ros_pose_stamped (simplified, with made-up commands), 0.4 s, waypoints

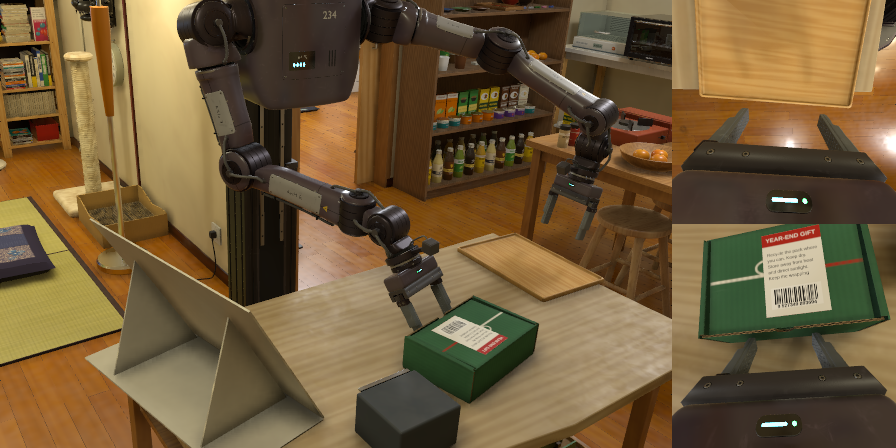R 601 -8 800, 55 18 -82, 21 -98 -8, 80. L 471 524 836, -2 -26 -96, -100 6 0, 100. Base. Camera 1417 -823 1494, -75 53 -40, 56 83 3
right_pose: {position: {x: 0.6012, y: -0.0078, z: 0.7997}, orientation: {x: -0.949, y: -0.087, z: -0.295, w: 0.070}}
right_gripper: {position: 0.0800}
left_pose: {position: {x: 0.4713, y: 0.5239, z: 0.8362}, orientation: {x: 0.678, y: -0.723, z: 0.091, w: 0.098}}
left_gripper: {position: 0.1003}
base: {forward: 0.0000, left: 0.0000, turn_left: 0.000}

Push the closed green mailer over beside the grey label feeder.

right_pose: {position: {x: 0.6498, y: 0.0014, z: 0.8047}, orientation: {x: -0.949, y: -0.081, z: -0.295, w: 0.073}}
left_pose: {position: {x: 0.4764, y: 0.5422, z: 0.8322}, orientation: {x: 0.683, y: -0.719, z: 0.091, w: 0.094}}
base: {forward: -0.0002, left: 0.0000, turn_left: 0.001}
